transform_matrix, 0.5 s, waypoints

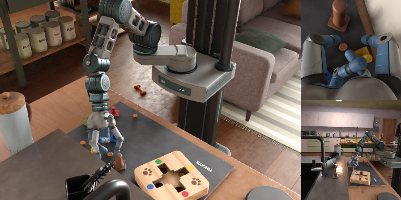R 621 52 802, 37 41 -83, 47 -86 -21, 21, tips 0 -47 158, 48 0 158, 0 -7 143, 23 0 98. Camera 1205 759 1712, -62 -51 -59, -64 77 0
matrix: 0.799 0.472 0.372 0.621 0.314 -0.856 0.411 0.052 0.513 -0.211 -0.832 0.802; gripper: 0.021; thumb: 0.000 -0.047 0.158; index: 0.048 0.000 0.158; middle: 0.000 -0.007 0.143; ring: 0.023 0.000 0.098

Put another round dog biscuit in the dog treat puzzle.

gripper: 0.009; thumb: 0.000 -0.035 0.157; ring: 0.023 0.000 0.099
